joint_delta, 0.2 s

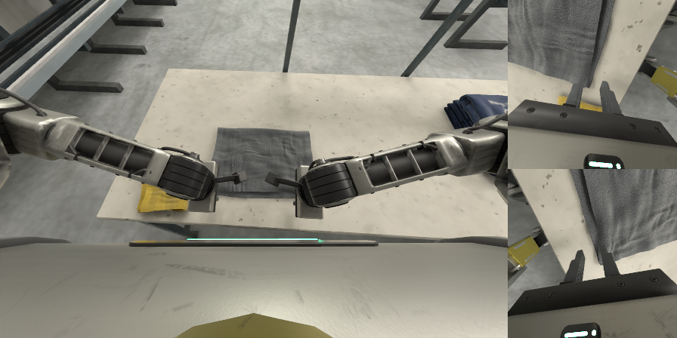R joints 63 40 -106 140 38 -90 18, 258 -122 875, 24 -1 -97, 97 -6 24, 30. L joints 71 37 -112 137 41 -84 15, 273 109 874, 25 -1 -97, -97 5 -25, 30. Torso joints 472. Base. Head 0 62. Camera 104 0 1325, 47 0 -88, 0 -100 0

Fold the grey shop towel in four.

R496491515491515494519500 L507511520488532508501500 B500500500
